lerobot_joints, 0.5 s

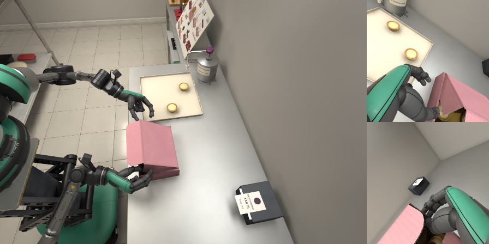R joints 21 27 -42 128 -39 -76 142, 537 -104 99, 88 41 -23, 42 -91 0, 1, tips 15 39 124, 23 56 125, 6 54 126, -10 43 57, -22 41 51. L joints 33 52 -23 125 48 -66 107, 531 137 102, 28 -81 -52, -79 -50 36, 57, tips 15 -11 124, 24 -83 125, 7 -83 126, -10 -40 66, -21 -39 59. Torso joints 230. Base. Camera 602 -353 740, 12 56 -82, 99 -16 3
{"right_j1.pos": 21.0, "right_j2.pos": 26.9, "right_j3.pos": -41.7, "right_j4.pos": 127.7, "right_j5.pos": -39.0, "right_j6.pos": -75.7, "right_j7.pos": 141.8, "right_grip.pos": 1, "right_thumb_x.pos": 15.3, "right_thumb_y.pos": 38.9, "right_thumb_z.pos": 124.1, "right_index_x.pos": 22.9, "right_index_y.pos": 55.8, "right_index_z.pos": 124.8, "right_middle_x.pos": 5.8, "right_middle_y.pos": 54.0, "right_middle_z.pos": 125.7, "right_ring_x.pos": -9.7, "right_ring_y.pos": 43.1, "right_ring_z.pos": 57.1, "right_little_x.pos": -21.9, "right_little_y.pos": 41.2, "right_little_z.pos": 51.3, "left_j1.pos": 33.0, "left_j2.pos": 52.2, "left_j3.pos": -23.1, "left_j4.pos": 125.2, "left_j5.pos": 48.0, "left_j6.pos": -65.8, "left_j7.pos": 107.4, "left_grip.pos": 59, "left_thumb_x.pos": 14.8, "left_thumb_y.pos": -11.5, "left_thumb_z.pos": 124.3, "left_index_x.pos": 23.8, "left_index_y.pos": -83.1, "left_index_z.pos": 125.4, "left_middle_x.pos": 6.5, "left_middle_y.pos": -83.1, "left_middle_z.pos": 125.5, "left_ring_x.pos": -9.8, "left_ring_y.pos": -39.9, "left_ring_z.pos": 65.9, "left_little_x.pos": -21.2, "left_little_y.pos": -39.0, "left_little_z.pos": 59.4, "t1.pos": 229.6, "forward.pos": 0.0, "left.pos": 0.0, "turn_left.pos": 0.0}

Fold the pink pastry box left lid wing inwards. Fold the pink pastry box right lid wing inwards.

{"right_j1.pos": 21.1, "right_j2.pos": 26.9, "right_j3.pos": -41.6, "right_j4.pos": 127.7, "right_j5.pos": -38.7, "right_j6.pos": -75.6, "right_j7.pos": 141.8, "right_grip.pos": 0, "right_thumb_x.pos": 15.7, "right_thumb_y.pos": 43.1, "right_thumb_z.pos": 123.0, "right_index_x.pos": 22.8, "right_index_y.pos": 55.1, "right_index_z.pos": 124.3, "right_middle_x.pos": 5.4, "right_middle_y.pos": 48.0, "right_middle_z.pos": 122.8, "right_ring_x.pos": -9.8, "right_ring_y.pos": 43.2, "right_ring_z.pos": 57.1, "right_little_x.pos": -21.6, "right_little_y.pos": 41.3, "right_little_z.pos": 51.3, "left_j1.pos": 60.7, "left_j2.pos": 37.1, "left_j3.pos": -32.1, "left_j4.pos": 89.8, "left_j5.pos": 70.2, "left_j6.pos": -84.9, "left_j7.pos": 83.3, "left_grip.pos": 70, "left_thumb_x.pos": 14.9, "left_thumb_y.pos": -5.4, "left_thumb_z.pos": 124.3, "left_index_x.pos": 23.8, "left_index_y.pos": -88.3, "left_index_z.pos": 125.4, "left_middle_x.pos": 6.5, "left_middle_y.pos": -87.2, "left_middle_z.pos": 125.5, "left_ring_x.pos": -9.8, "left_ring_y.pos": -40.0, "left_ring_z.pos": 65.7, "left_little_x.pos": -20.8, "left_little_y.pos": -38.8, "left_little_z.pos": 59.5, "t1.pos": 229.6, "forward.pos": -0.2, "left.pos": 0.0, "turn_left.pos": 0.0}
